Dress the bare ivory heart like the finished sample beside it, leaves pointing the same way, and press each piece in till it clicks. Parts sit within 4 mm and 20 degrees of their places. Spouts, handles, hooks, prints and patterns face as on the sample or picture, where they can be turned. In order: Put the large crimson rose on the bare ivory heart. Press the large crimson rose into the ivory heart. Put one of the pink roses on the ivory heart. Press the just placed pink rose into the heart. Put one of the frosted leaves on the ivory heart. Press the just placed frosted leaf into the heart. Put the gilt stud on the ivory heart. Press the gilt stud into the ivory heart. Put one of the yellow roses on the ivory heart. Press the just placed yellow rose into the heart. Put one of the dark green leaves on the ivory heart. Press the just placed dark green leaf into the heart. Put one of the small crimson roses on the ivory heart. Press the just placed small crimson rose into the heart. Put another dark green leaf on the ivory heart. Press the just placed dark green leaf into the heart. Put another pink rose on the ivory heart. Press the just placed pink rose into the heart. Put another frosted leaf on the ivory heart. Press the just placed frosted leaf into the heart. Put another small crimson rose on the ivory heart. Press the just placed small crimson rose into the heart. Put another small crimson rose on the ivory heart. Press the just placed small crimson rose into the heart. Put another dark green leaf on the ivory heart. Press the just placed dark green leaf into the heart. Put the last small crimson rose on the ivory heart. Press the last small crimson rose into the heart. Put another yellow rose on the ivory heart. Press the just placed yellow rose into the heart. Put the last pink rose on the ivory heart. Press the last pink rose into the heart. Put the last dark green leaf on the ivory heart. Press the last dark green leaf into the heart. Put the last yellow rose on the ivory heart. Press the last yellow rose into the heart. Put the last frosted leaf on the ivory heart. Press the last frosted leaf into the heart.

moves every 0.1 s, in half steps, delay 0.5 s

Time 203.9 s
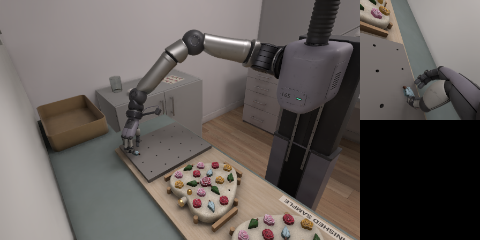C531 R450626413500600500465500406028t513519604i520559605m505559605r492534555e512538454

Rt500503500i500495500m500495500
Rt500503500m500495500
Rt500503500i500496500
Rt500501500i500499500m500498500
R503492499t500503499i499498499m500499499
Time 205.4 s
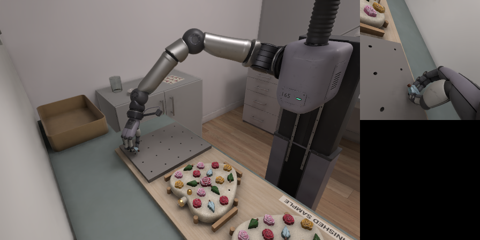C531 R451625412500600500457500410013t513526604i520552606m505549604r492534552e513535454

R605496435502544501500r500501498e520470470
R606498434503544499500
R606498434503544499500
R606500434500544500500i499492498r500501499
R605500435500546500500
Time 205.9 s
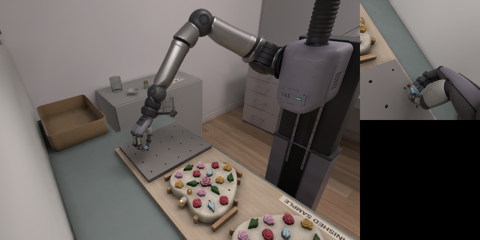C531 R464618403500600500430500429012t513526604i520552605m505548604r492534550e519520452

R605500435500546500500e527496418
R605498435500544500500
R604498432500544500500
R604498432500544500500
R605500431500544500500
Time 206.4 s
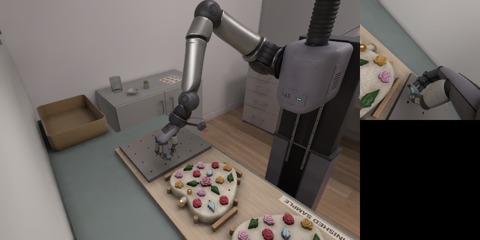C531 R487618389500600500410500456012t513526604i520552605m505548604r492535548e524514442

R604500432500544500500
R598500440500544500500
R586500447501544498500
R567506459501538498500
R548510471501530498500
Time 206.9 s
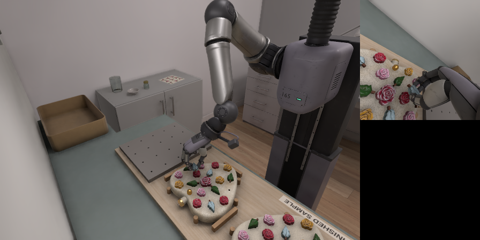C531 R509618374500600500401500489012t513526604i520552606m505548604r491536547e531514423

R527510486500520500500
R513504494
hold
hold
hold
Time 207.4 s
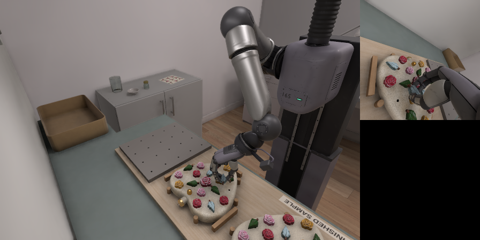C531 R529618361500600500402500522012t513526604i520552606m505548604r491536547e540520407

hold
hold
R497500501
Ri498491497m500496499
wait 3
R502510501
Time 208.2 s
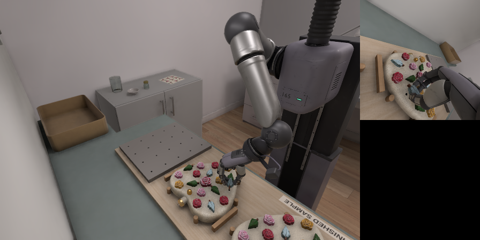C531 R532620359500600500405500531012t513526604i520552606m505548604r491536547e542522403

R502518501
R503522499
R503518499
R502516501
R502514501
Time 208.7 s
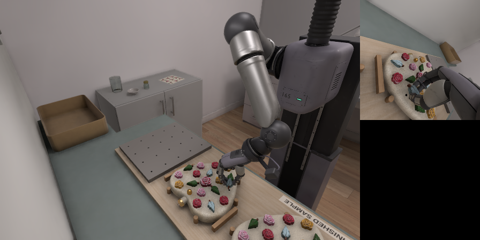C531 R532620360500600500405500531012t513526604i519552606m505548605r491536547e542522403

R502510501
hold
hold
hold
hold
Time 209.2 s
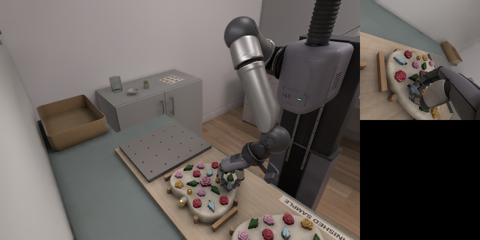C531 R532624360500600500405500531012t513526604i519552606m505548605r491536547e542525402

hold
hold
hold
hold
R503504499t500506499i500495499m500498499
R503508499t500499500i500499500m500499500
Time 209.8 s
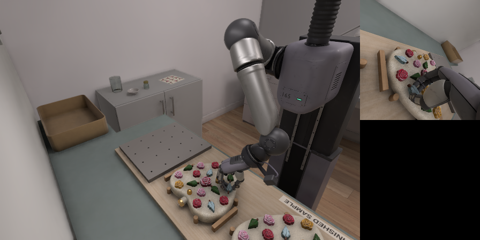C531 R532625360500600500405500531012t513526604i519552606m505548605r491536547e542526401

Rt500499500i500502500m500502500
R502504501t500498500i499503500m500503500
R502500501t500498500i500503500m500503500
R502498501i500502500
R502486501t500499500i500502500m500504500r500499502
R500476500499500502500t500498500i500503499m500506500r500499504
R492472505503500511500t500495500i500507499m500510500r500499504
R486478508506500518500t500495500r500499505e508494498
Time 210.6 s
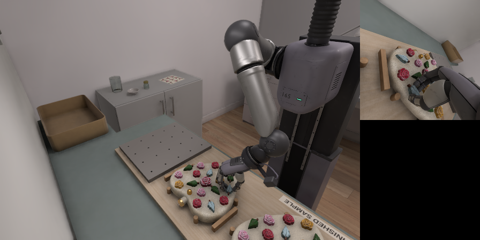C531 R532626360500600500405500531016t512523604i519554606m505551605r491536547e542527401

R478486513508500521500r500499505e499506497
R476494513506500520500i500501500e495510497
R482502510
R491510506
R499516502501500503500
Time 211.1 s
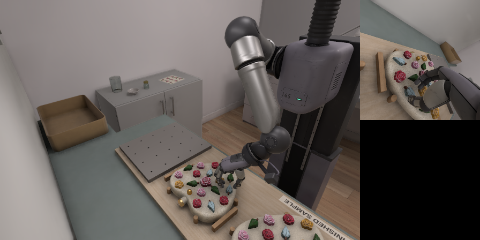C531 R531623360497600501405497531027t512520604i519560605m505559605r492535551e542525402

R500518500e490522497
R502520501e485526498
R500526500t501498501e482530498
hold
Rt501496502
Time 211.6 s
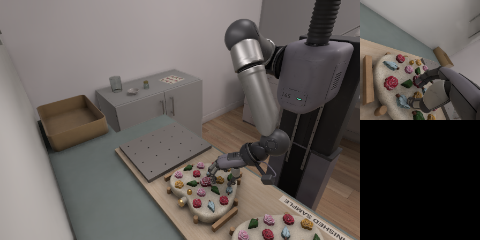C531 R527623362487599504406486530032t512517604i519562605m505562605r492534555e542526401

Rt501494502
hold
Rt502492502
R495522501503500499500t502487502i500505500m501505500
R495504501499500486500t502476501i500513500m501513500
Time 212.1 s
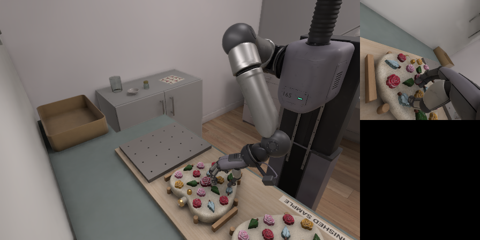C531 R528624362486599503406486530029t512520603i519562605m505562605r492534555e539529401

R492484502495502474500t503464497i500521500m500521500
R489468507494510475500t503458493i500520500m500523500
R482454515496520488500t501476495
R471452529498532496500t498498500i500506500
R456458541498540499500t498507503i500503499m500502500
R437466553500546500500t498508503
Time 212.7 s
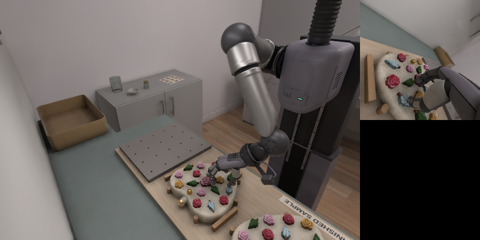C531 R527623362489599503405489530036t513518604i519567605m505567605r492534555e538529403

R426468563500548500500
R423468568500548500500
R423468568500548500500
R423468568502548501500
R422468567502548501500
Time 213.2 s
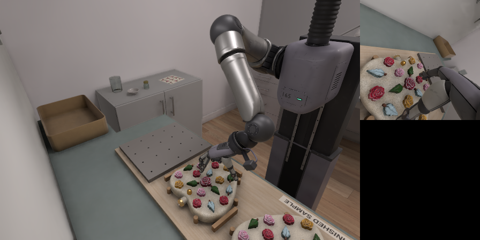C531 R522616366500600500411500546081t513485602i520587605m505590605r492534555e532523412

R423468568502548501500
R424468566500548500500
R429472562500546500500
R439476554500546500500
R453484542502540501500
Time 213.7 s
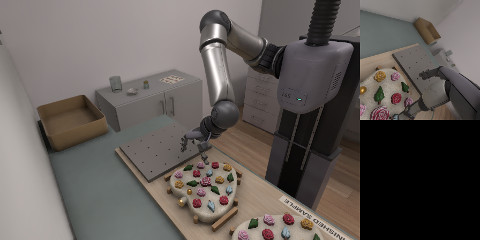C531 R506609380500600499433501574081t512489603i520587605m505590605r492534555e526521424

R469492528502534501500
R483498516
R496498507500510500500
hold
R503498499
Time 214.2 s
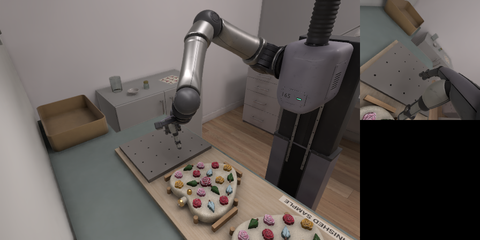C531 R489603395500600500464501593081t512489603i520587605m505590605r492534555e521522433

hold
hold
hold
hold
R504498498
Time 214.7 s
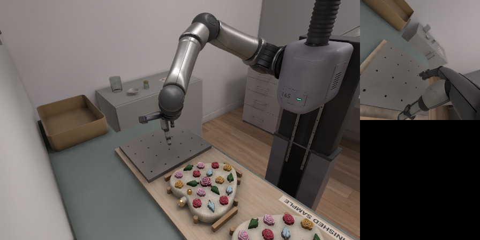C531 R485602399501600500479500598081t512489603i520588605m505590605r492534555e520523434

hold
hold
hold
hold
hold
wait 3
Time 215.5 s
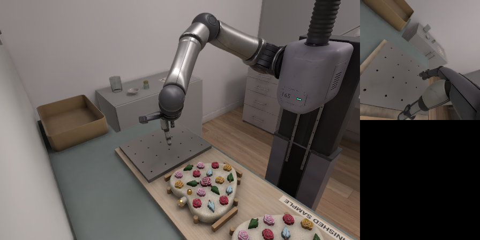C531 R485602398500600500479500598081t512489603i520588605m505590605r492534555e520523434

hold
hold
hold
hold
hold
